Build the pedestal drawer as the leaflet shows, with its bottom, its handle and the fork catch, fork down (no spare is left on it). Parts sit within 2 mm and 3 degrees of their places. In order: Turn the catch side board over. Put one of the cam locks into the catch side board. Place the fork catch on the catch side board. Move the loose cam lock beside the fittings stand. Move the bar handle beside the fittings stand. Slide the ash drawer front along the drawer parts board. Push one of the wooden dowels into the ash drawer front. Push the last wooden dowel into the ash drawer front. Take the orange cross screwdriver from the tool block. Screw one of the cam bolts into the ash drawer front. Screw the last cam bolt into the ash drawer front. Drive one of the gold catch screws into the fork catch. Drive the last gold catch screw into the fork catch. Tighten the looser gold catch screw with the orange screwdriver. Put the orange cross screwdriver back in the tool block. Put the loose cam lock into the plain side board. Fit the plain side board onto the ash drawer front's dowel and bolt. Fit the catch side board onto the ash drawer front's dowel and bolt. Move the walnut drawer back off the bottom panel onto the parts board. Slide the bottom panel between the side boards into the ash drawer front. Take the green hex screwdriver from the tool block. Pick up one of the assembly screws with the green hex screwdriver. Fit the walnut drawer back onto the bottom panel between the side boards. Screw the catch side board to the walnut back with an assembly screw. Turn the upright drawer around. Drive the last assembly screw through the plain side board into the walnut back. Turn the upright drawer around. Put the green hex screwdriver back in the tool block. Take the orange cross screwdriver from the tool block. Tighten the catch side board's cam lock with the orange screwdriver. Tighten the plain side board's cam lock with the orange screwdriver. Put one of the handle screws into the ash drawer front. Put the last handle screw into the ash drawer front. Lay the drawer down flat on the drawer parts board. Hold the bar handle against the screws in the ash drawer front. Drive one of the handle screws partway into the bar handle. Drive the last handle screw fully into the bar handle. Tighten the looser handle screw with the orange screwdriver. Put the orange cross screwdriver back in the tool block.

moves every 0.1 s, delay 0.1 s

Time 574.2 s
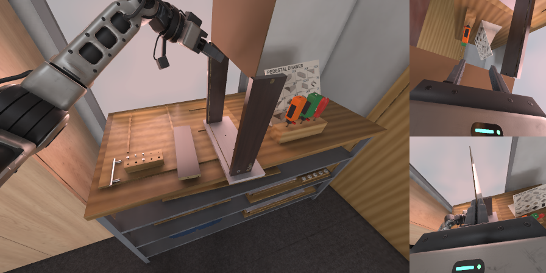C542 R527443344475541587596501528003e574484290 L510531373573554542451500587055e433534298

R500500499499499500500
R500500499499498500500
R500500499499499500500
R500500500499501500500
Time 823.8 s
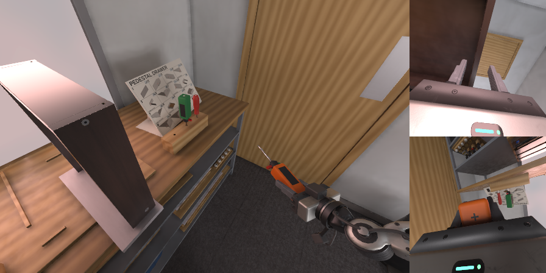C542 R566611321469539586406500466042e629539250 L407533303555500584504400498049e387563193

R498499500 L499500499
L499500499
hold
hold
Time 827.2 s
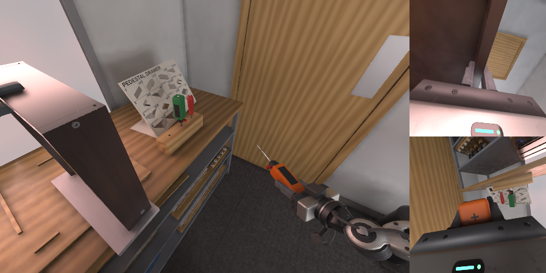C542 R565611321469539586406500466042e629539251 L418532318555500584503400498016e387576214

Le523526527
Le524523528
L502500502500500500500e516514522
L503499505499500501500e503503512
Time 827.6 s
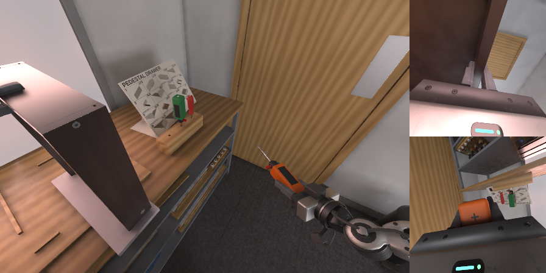C542 R565611321469539586406500466042e629539251 L418533318555500584503400498016e397587226

L507499510497500502500
L511498516496500503500
L516497522494500504500
L519495527492500505500
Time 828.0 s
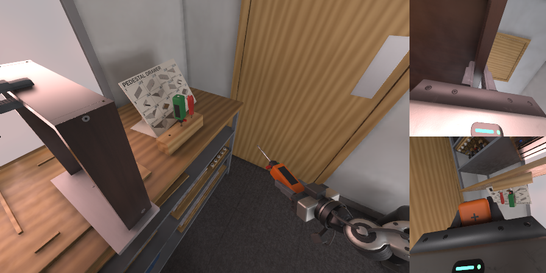C542 R565611321469539586406501466042e629539251 L420532322554505584506400502016e395585231

L516492523491501506500
L510488513491501506500
L496484495492501505500
L482482478495499504500
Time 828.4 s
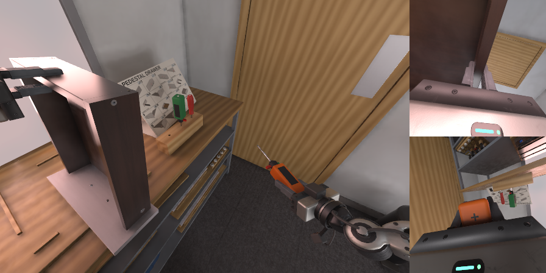C542 R565611321469539586406500466042e629539250 L427531332554520582514402515016e387574240

L475485467497499503500
L474487465499499503500
L478492470497500503500
L482497477494500505500
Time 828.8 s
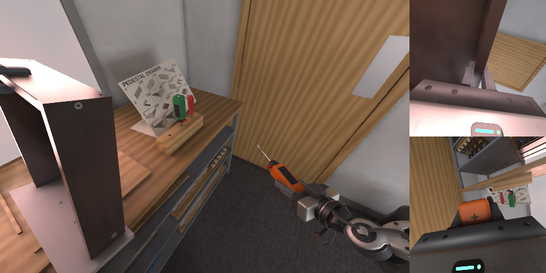C542 R566611321469539586406501466042e630539251 L416528320553531579518405525016e383569233

L487505484490500507500
L490509490488500509500
L494514494486500510500
L497519497485500511500
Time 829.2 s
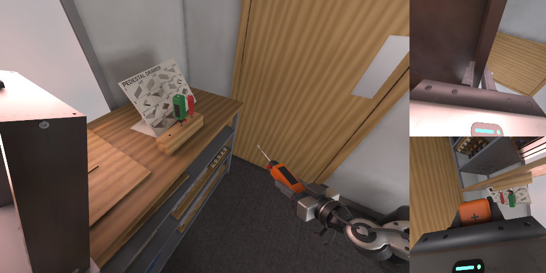C542 R566611321469539586406501466042e630539251 L411532314551544574525410537016e380565230

L501525502484500511500
L506529508483500511500
L510531513483500511500e488468506
L512534517485500510500e494480516
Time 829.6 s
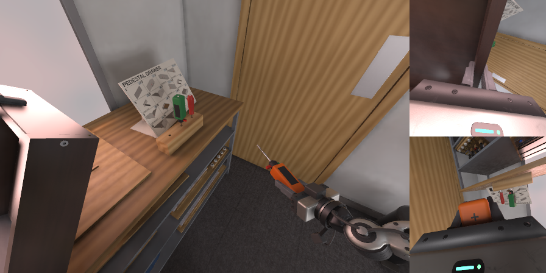C542 R565611321469539586406500466042e629539251 L413544318543565563537424553016e375554231

L513533520485500508500
L516528521485500508500
L517527521488500509500
L517529520488500508500
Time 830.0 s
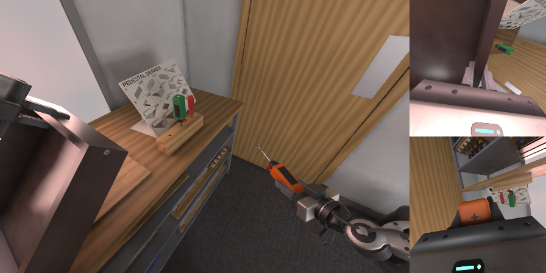C542 R565611321469539586406501466042e629539251 L418557327535578551544438565017e377553241

L516530520488500508500
L516531520488500508500
L515532518488500508500
L514532516488500508500
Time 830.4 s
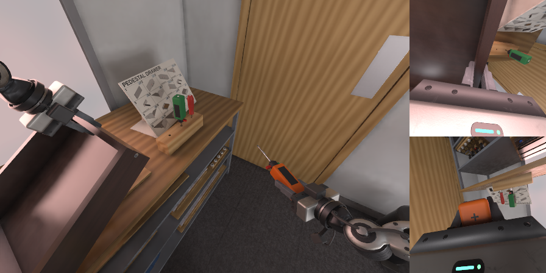C542 R565611321469539586406501466042e629539251 L425572337526589538550454573016e385558258

L513533515488500508500
L512534514488500508500
L511535512488500508500
L511536511488500508500
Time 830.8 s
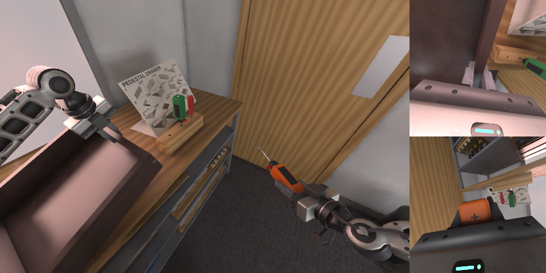C542 R565611321469539586406500466042e629539251 L431588345516596524554471579016e395561270

L509535509488501508500
L508533507489501507500
L507529505490501507500
L506524503492501506500
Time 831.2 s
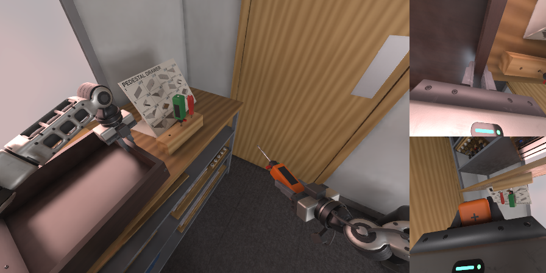C542 R565611321469539586406500466042e629539251 L434604350506599509556489582016e406563278

L504516502494500504500
L503511501495500504500
L503508500496500503500
L503505500496500503500
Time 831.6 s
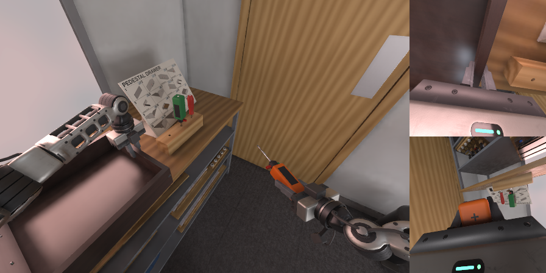C542 R565611321469539586406500466042e629539251 L435614352501600501556499583016e413564283

L502502500
L502500499
hold
hold
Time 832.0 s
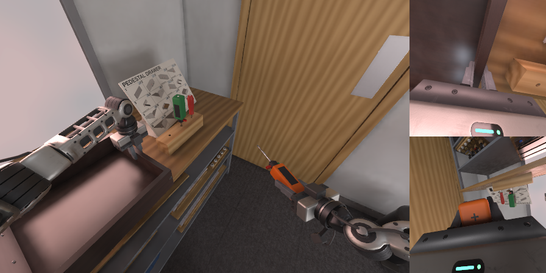C542 R565611321469539586406500466042e629539251 L436617352499600498556503583016e416564284

hold
R497500502500497500500 L502497499
R492502505499494499500 L502498499
R487504509497491497500 L502500499
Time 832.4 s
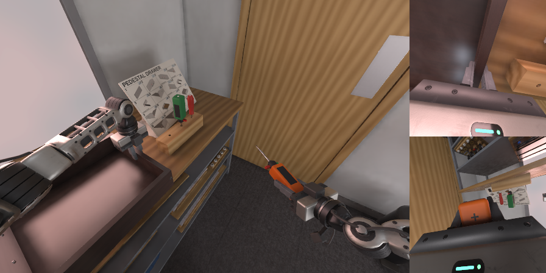C542 R564612322465540585408501461042e629539252 L436618352498600498556503583016e416564284

R482505512496487496500 L502501499499500501500
R479504514497484496500
R478503514497483497500 L501501499
R478500513496483498500
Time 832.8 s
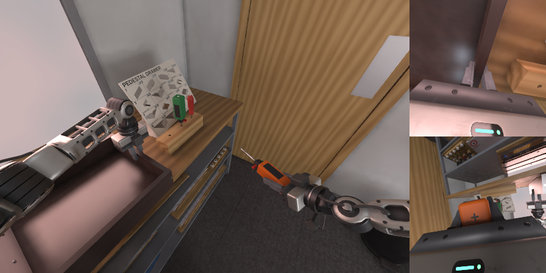C542 R556614328452547574417503444042e628540256 L436618352498600497556503583016e417564285

R478498511497484498500 L501507499500500500528
R480495509498485498500
R483493506498486499500
R484491506498487500500 L500498499
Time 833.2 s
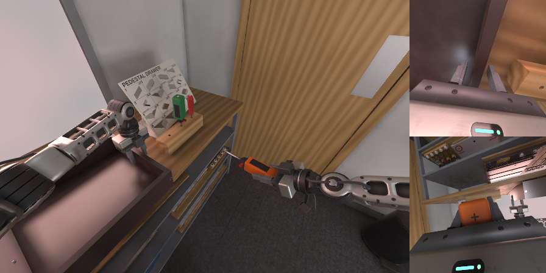C542 R546613333436552556435502424042e625542263 L436620352498600497556503583044e417564284

R485491505498487500500e497521497 L500492499
R484489504499486501500 L500487500e495493501
R484484504500485502500 L499476499500501500500
R482478504501483503500 L498465499500502500494
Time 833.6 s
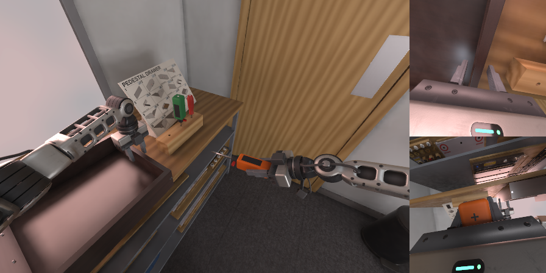C542 R540609334426553541451499413042e624548262 L436615352498600497557503582044e416563285

R483477502501483504500 L495464496500505500500
R484476500501483504500 L491470492500509499500
R486474498501483504500 L487478488500513499500
R488471497501483505500 L484484486500516500500
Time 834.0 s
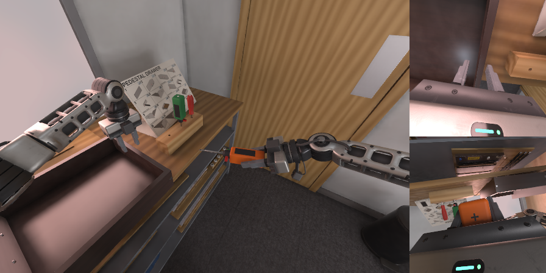C542 R533600335415549521476499403042e621552267 L433601350499600498565502576038e411558284

R490471496502484506500 L483487485500517500500
R491472495502485506500 L482487485500517499500
R493478496501488505500 L482486485500517499500
R496485498501492503500 L482487484500517500500
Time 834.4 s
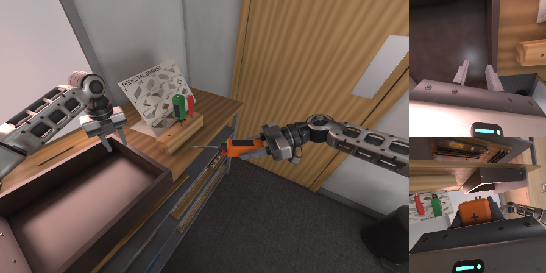C542 R528588333409542500500500400042e618553272 L425595343499600499582501557038e402557279

R498493498501496502500 L483487485500517500500e479488485
R500497499 L483487485500517499500e478483485
L482486485500517499500
L482486485500517499500
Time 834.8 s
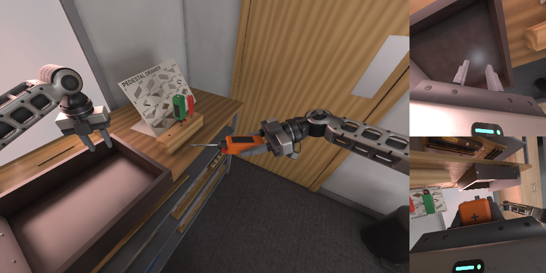C542 R528585332408540496505501400042e616553274 L418589337499600500594501533038e393552273

L483487485500516500500
L485488486500515500500e487489487
L488491490500512500500e489488489
L492494494500508500500e493491493
